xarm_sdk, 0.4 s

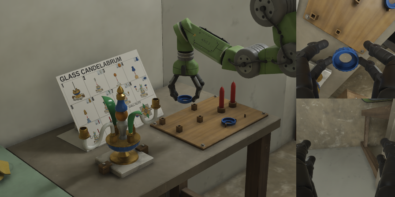R 390 -425 975, 0 0 -100, 6 100 0, 126, tips 18 -74 147, 18 74 147, -18 74 147, -18 -74 147. L 453 181 952, 0 0 -100, -85 -52 0, 65, tips 19 41 147, 18 -40 147, -18 -32 146, -18 32 146. Base. Camera -709 1431 1692, 68 -62 -40, -68 -73 -3
right.set_servo_cartesian([389.5, -424.7, 974.8, 179.8, -0.1, 176.8])
right.set_gripper_position(850)
right.move_thumb(18.4, -73.8, 146.7)
right.move_index(18.4, 73.7, 146.7)
right.move_middle(-18.4, 73.7, 146.7)
right.move_ring(-18.4, -73.7, 146.7)
left.set_servo_cartesian([452.5, 180.5, 951.9, 179.9, -0.2, -58.3])
left.set_gripper_position(439)
left.move_thumb(18.8, 40.9, 146.9)
left.move_index(18.4, -40.3, 147.0)
left.move_middle(-18.4, -32.0, 146.4)
left.move_ring(-18.4, 32.3, 146.4)
base.move(0.0, 0.0, 0.0)

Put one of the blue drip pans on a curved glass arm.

right.set_servo_cartesian([389.5, -424.5, 974.9, 179.8, -0.1, 176.8])
right.move_index(18.4, 73.6, 146.7)
right.move_middle(-18.4, 73.6, 146.7)
right.move_ring(-18.4, -73.6, 146.7)
left.set_servo_cartesian([502.5, 246.7, 1015.6, 179.7, -0.2, -58.3])
left.set_gripper_position(441)
left.move_thumb(18.8, 40.6, 146.8)
left.move_index(18.4, -40.6, 147.0)
left.move_middle(-18.4, -21.0, 144.0)
left.move_ring(-18.4, 22.0, 144.5)
base.move(0.0, 0.1, 0.0)
